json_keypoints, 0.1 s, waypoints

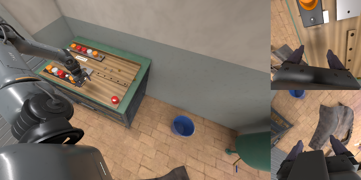R 363 -336 267, 0 0 -100, 0 -100 0, 94. L 116 688 108, 0 0 -100, 99 16 0, 78. Base. Head 55 61. Camera 197 54 831, 27 40 -87, 82 -57 0
{"right": {"points": [362.7, -336.3, 386.7, 362.8, -279.3, 266.7, 362.7, -393.3, 266.7]}, "left": {"points": [115.9, 687.2, 228.2, 164.1, 695.4, 108.1, 67.1, 680.0, 108.3]}, "base": [0.0, 0.0, 0.000], "head": [0.968, 1.065]}

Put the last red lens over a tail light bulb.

{"right": {"points": [362.6, -336.5, 386.6, 362.6, -279.5, 266.6, 362.6, -393.5, 266.6]}, "left": {"points": [142.0, 638.8, 227.2, 190.8, 642.4, 107.1, 92.8, 636.3, 107.3]}, "base": [-0.4, -0.2, 0.000], "head": [0.958, 1.065]}
